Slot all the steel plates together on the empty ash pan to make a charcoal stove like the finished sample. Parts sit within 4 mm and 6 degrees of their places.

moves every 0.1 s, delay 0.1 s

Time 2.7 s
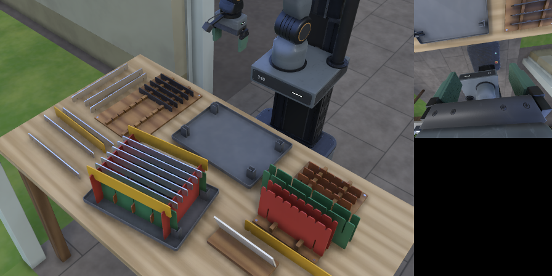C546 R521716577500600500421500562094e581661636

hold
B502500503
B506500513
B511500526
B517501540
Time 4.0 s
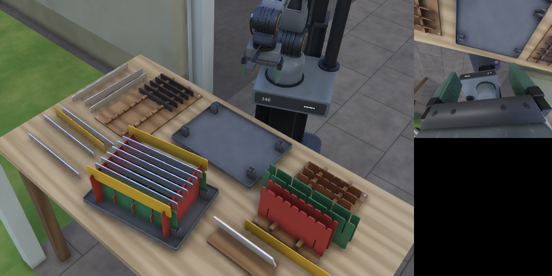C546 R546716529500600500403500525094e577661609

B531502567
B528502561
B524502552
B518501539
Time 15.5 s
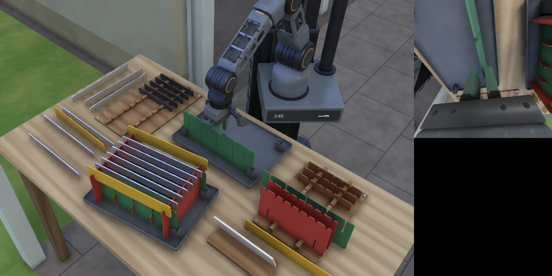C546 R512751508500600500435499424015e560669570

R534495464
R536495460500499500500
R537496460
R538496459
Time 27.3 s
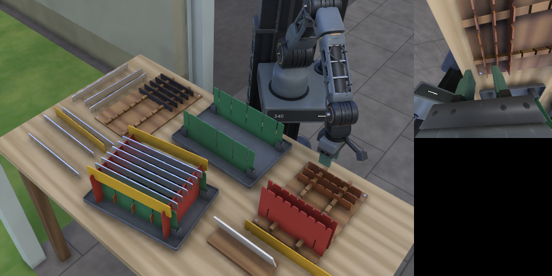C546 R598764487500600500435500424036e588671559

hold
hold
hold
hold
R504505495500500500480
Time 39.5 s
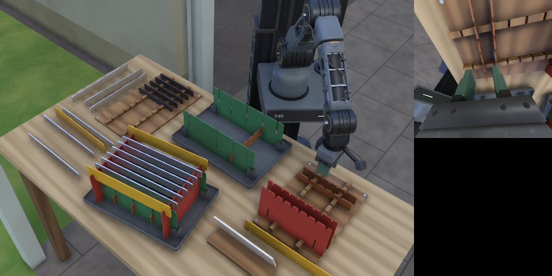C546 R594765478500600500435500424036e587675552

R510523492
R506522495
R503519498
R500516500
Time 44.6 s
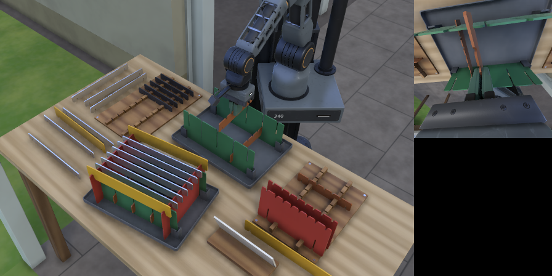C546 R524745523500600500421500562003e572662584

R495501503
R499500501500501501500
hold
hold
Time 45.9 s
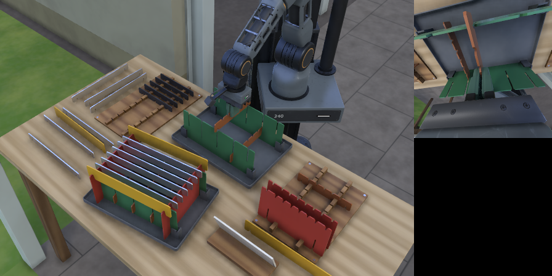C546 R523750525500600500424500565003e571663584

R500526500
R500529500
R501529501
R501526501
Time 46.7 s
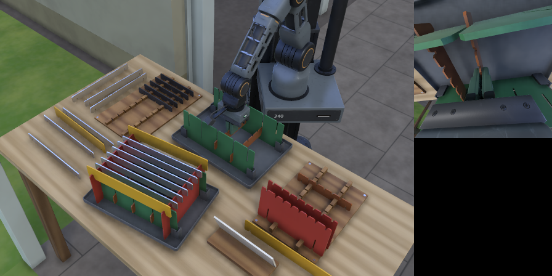C546 R523770525500600500424500565003e564666575

hold
hold
R500500501
hold
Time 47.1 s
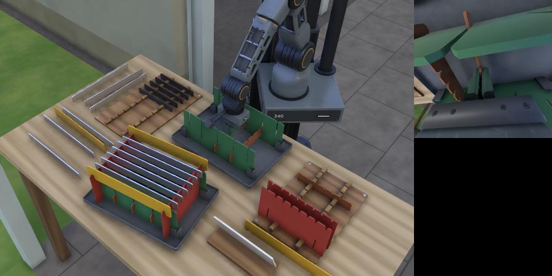C546 R523773525500600500424500565003e563667574

hold
hold
hold
R500490500
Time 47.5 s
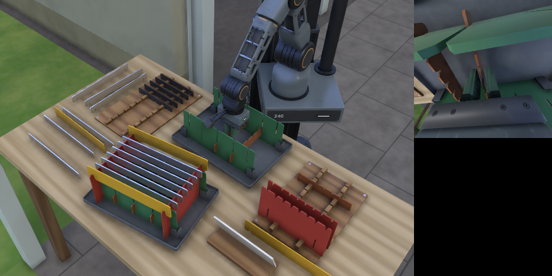C546 R523773526500600500424500565015e563667574

R500478499
R500465499
R500458499
R501460499500499500500
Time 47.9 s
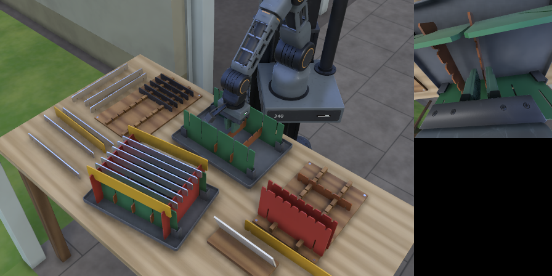C546 R523764525500600500424500565015e567665578

R503469497500498500521
R510484492500493500500
R517496486500488500500
R523504481501484500500
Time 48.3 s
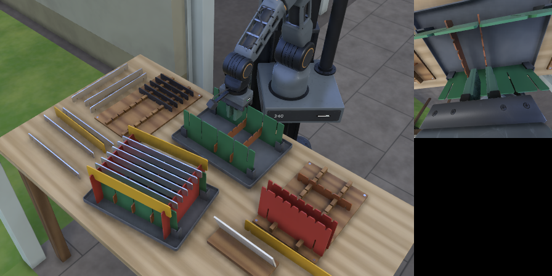C546 R525751524499600499421500561017e572663583

R526506478500482500500
R528506478500481499500
R528506478500480499500
R528506477500480500500
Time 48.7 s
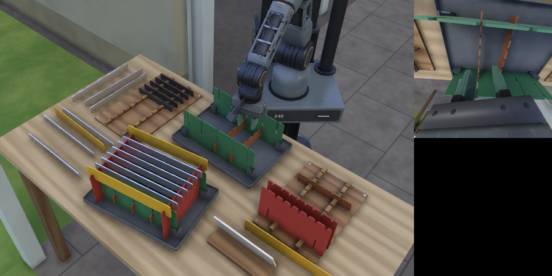C546 R536753515500600500408500539036e573663580

R528506477500481500500
R528506478500481500500
R527507478500481500500
R527506478499481499500
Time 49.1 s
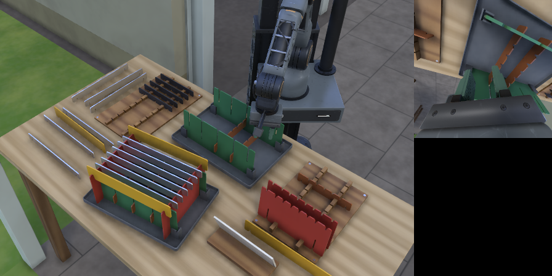C546 R548755505499600500401499511036e574665574

R528506478500481499500
R528506478500481500500
R528506477500481500500
R527506478499481499500
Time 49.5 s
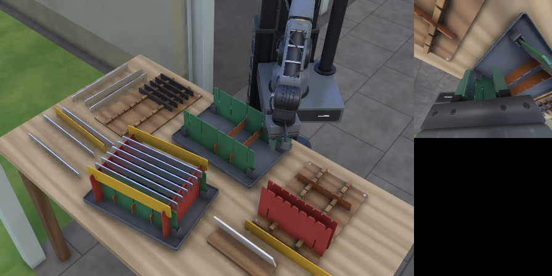C546 R560758496500600500402500482036e576667567

R528506478500481499500
R528506478500481500500
R528506477500481500500
R527506477499481500500
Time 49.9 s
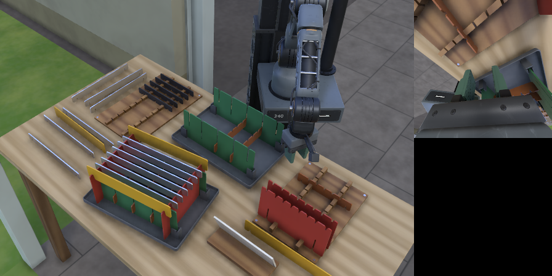C546 R572761486500600500411500455036e579670559

R527506478500481499500
R525505480500483499500
R522505483500485500500
R516504487499489500500
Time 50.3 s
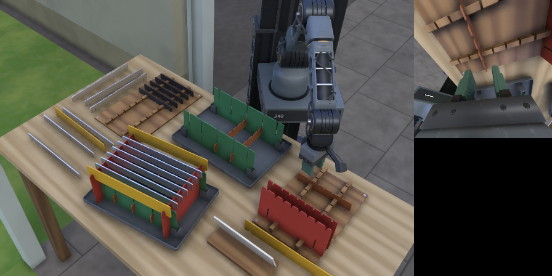C546 R583763477500600501426500432036e583675551

R510503492499493500500
R505501496
hold
hold
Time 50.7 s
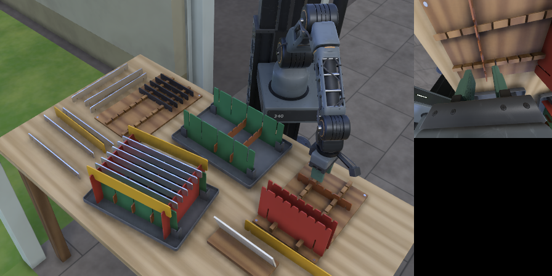C546 R589764473500600500435500424036e585678548

hold
hold
R504505497501500500480
R508511493
R511518491
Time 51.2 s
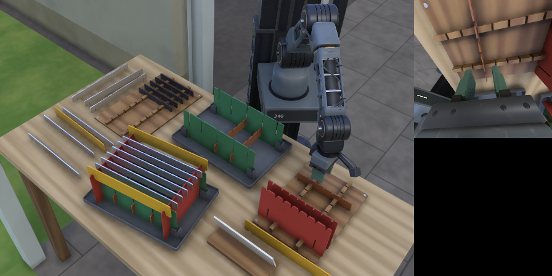C546 R589765472500600500435500424036e585678548

R511522491
R507522495
R502520498
R500516500
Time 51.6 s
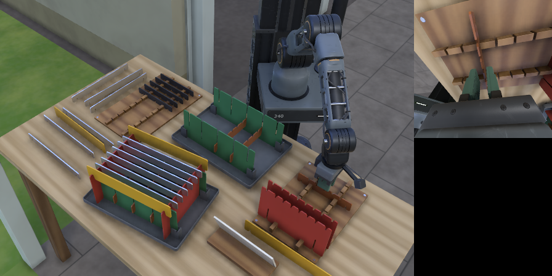C546 R593774469500600501435500424016e587683542

R500514500
R500508500
hold
hold
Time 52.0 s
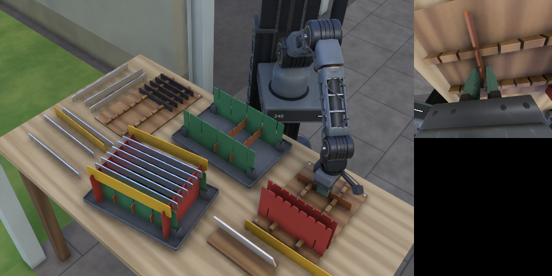C546 R593779468500600501435500424016e587686540

R500500500500500500484
hold
hold
hold
hold
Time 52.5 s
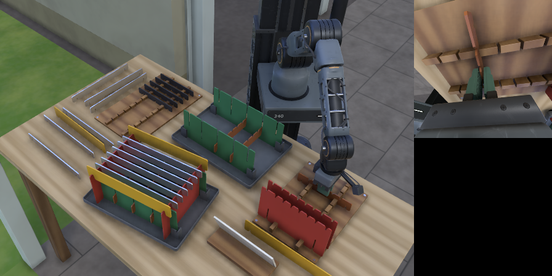C546 R593779468500600500435500424004e587686540

hold
R500496500
R500489500
R500483500
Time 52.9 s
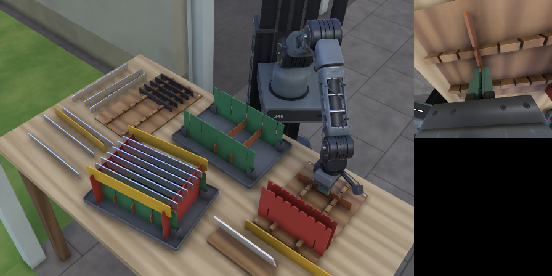C546 R593778469500600501435500424003e587685540

R500480500
R500484500
R500491500
hold
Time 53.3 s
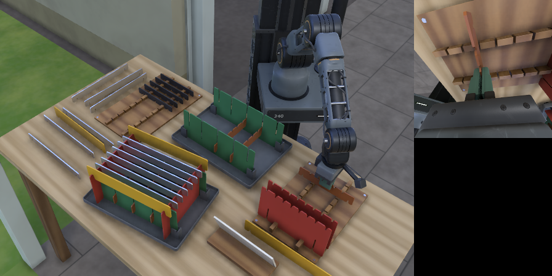C546 R593772469500600500435500424003e587683543

hold
R494494504500503500500
R488487509500507500500
R479478517499511500500
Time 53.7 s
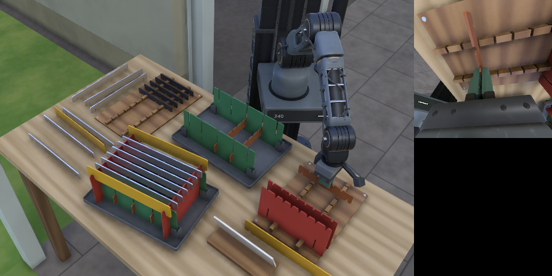C546 R592770470500600501433500426003e587682544

R472472522500514500500
R467469525500517500500
R466470526500518500500
R466473528501518500500
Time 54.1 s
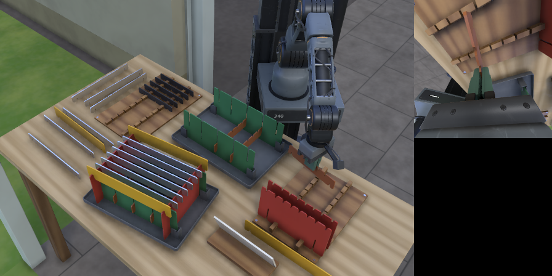C546 R579758479500600500418500443003e582674554

R466476528501519500500
R465480527501519500500
R465483527500519500500
R465487528500518500500
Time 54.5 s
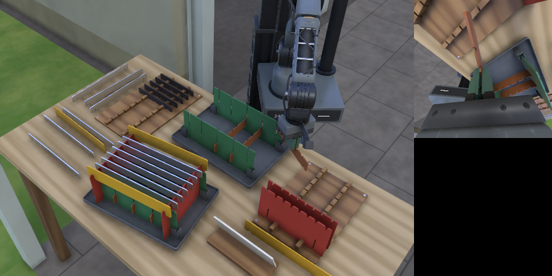C546 R565749491501600500405501467003e578667566

R465490528501518501500
R465494527501519501500
R465498527500519500500
R465500528500518500500
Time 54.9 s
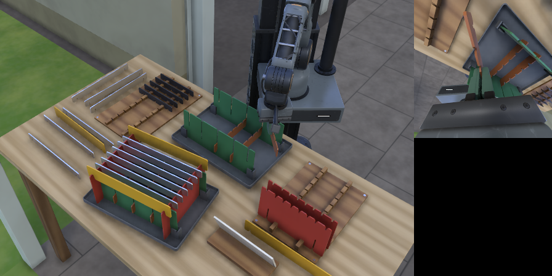C546 R550745503500600500400500495003e576664576

R466500527501518500500
R466499527501519500500
R465499527500519501500
R465499528500518501500
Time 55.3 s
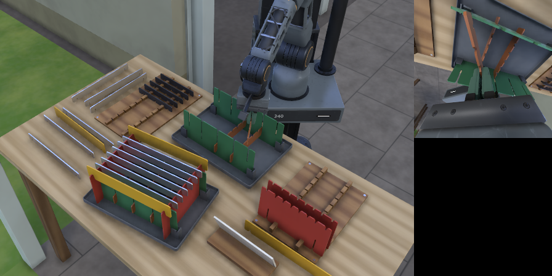C546 R535745515501600500403501522003e574663581

R466500527501518500500
R466500527501518500500
R466500527500518501500
R469499524500517501500
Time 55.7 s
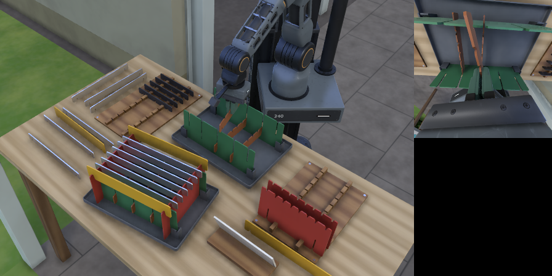C546 R520746527501600500412501548003e572663584

R473499521500514500500
R480500515500510500500
R488500510500507500500
R494500504
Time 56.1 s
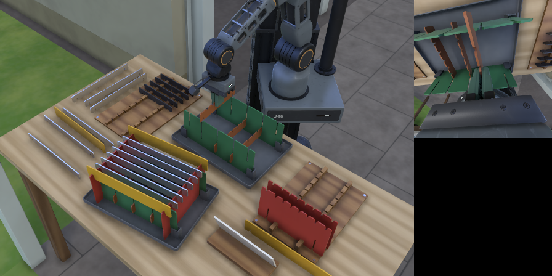C546 R510745535501600499423501563003e569663585

hold
hold
hold
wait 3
R502500502
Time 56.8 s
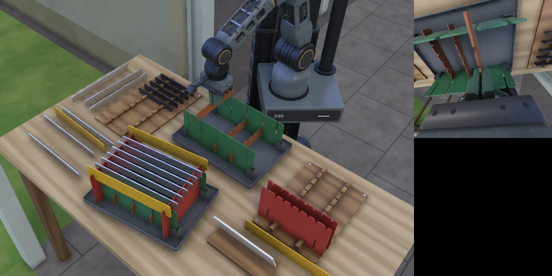C546 R509746536500600500424501565003e568663585

R503502503500500501500
R503505503
R502507501
R501509501
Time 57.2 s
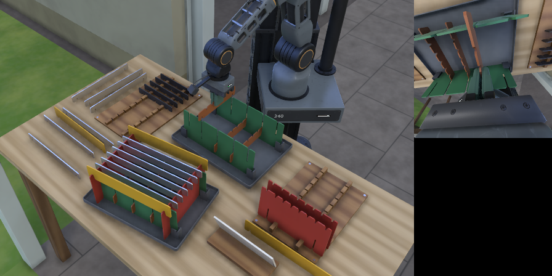C546 R510747537500600500424500565003e569663586

R501511501
R500516500
R500522500
R500527500
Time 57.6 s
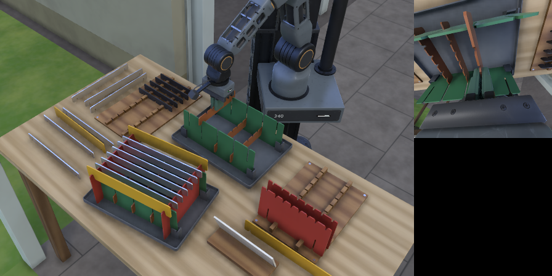C546 R510753537500600500424500565003e568663585

R501529500
R500527500
R501524500
R501518500
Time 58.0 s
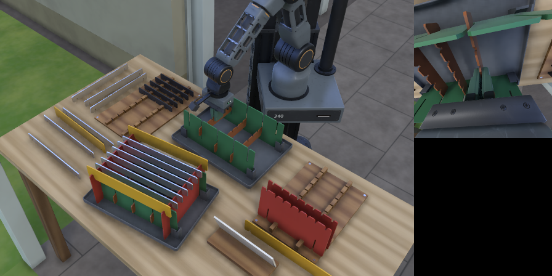C546 R510766537500600500424500565003e563665580

R501513500
R500510500
R500509500500500500512
R500506501
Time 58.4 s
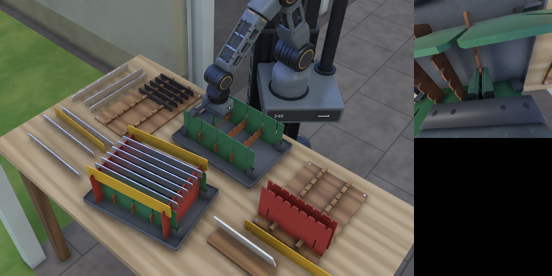C546 R510771537500600500424500565003e560666578

hold
hold
R500500500
hold
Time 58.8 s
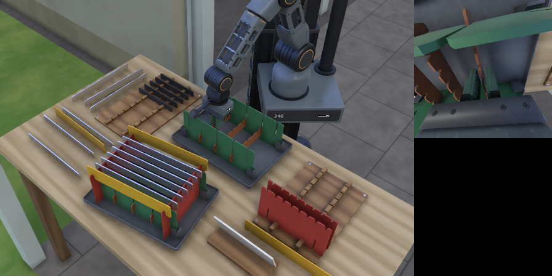C546 R510772537500600500424500565015e559667577

hold
hold
R500490500
R500478500
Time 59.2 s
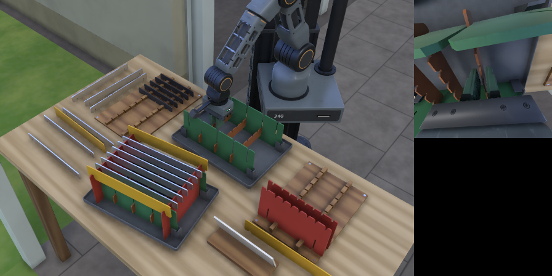C546 R510772537500600500424500565015e559667577

R500465500
R499458500
R499461501
R498470503500502500521
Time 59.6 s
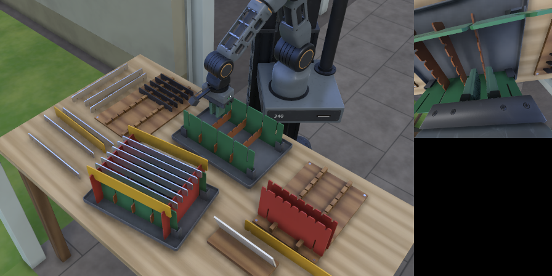C546 R510757537499600499424500565015e565664582

R494484509500507500500
R491496516500513499500
R488504521500517499500
R487507523501518500500
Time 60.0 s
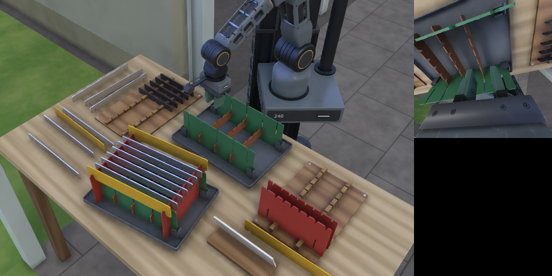C546 R507751542500600499433501575034e568663586

R487507525501519500500
R486506525500519500500
R486506525500519500500
R486507525500519500500
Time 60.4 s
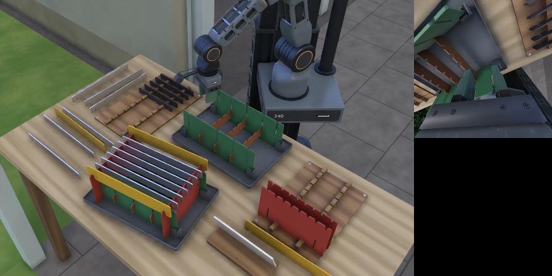C546 R501754552500600500457501590036e566663588

R486507525500519501500
R486507525501519500500
R487507524501519500500
R486507525500519500500
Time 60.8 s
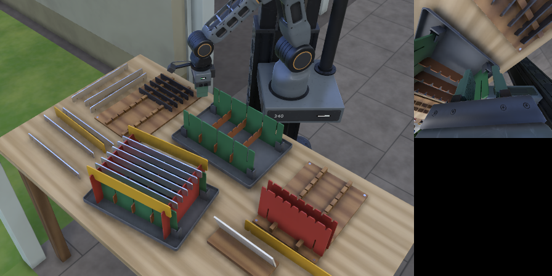C546 R496757563500600500484500599036e563664589

R486506525500519501500
R486506525501519500500
R486507524501519500500
R486507525500519500500
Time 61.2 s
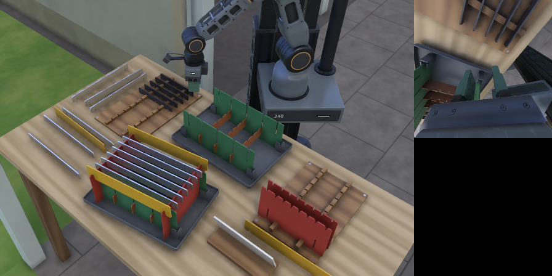C546 R489760574500600500513500599036e559665591

R487507525500519500500
R487506525500519500500
R486506525500519501500
R486506524501519501500
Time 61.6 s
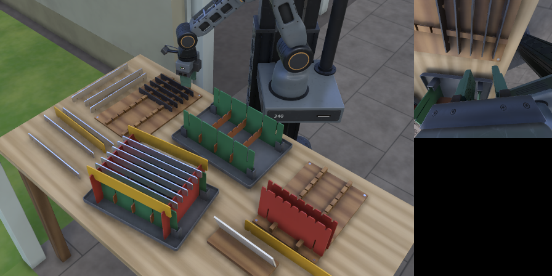C546 R484763585500600499540500591036e554666593

R488506522501517500500
R489506519500515500500
R492504515500511500500
R495502510500507500500
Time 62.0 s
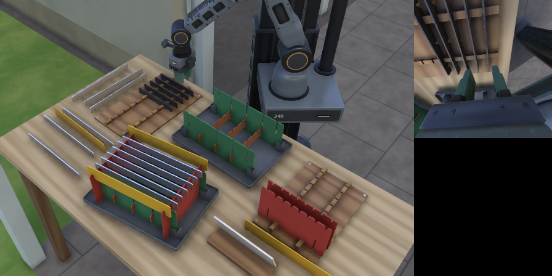C546 R478765594500600500561500579036e549668596

R498501504
R499500501500501500500
hold
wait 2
R496504505500500500480
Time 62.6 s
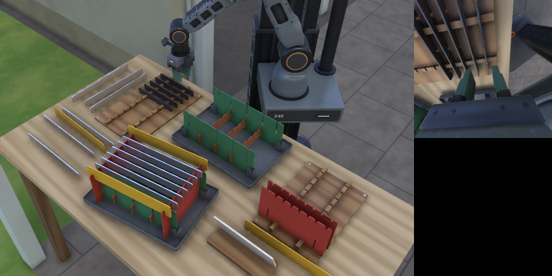C546 R478766596500600500565500576036e547669596

R492509510
R488516516
R486521518500500501500
R489522514
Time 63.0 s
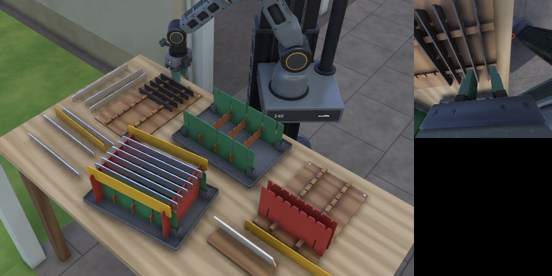C546 R475769600500600500565500576023e543671598

R494520507
R498517503
R499514501
R501508500
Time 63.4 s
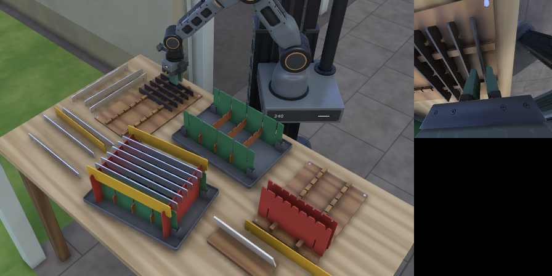C546 R471778604500600500565501576016e537675600

hold
hold
R500500500500500500484
hold
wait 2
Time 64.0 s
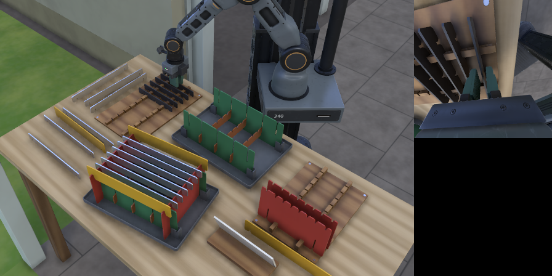C546 R471780604500600500565501576016e536676600

hold
hold
R500499499
R500494500
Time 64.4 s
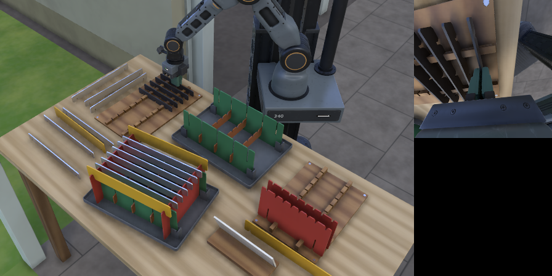C546 R471780604500600500565501576003e536676600

R499489500
R499486500
R500485500
R500490500
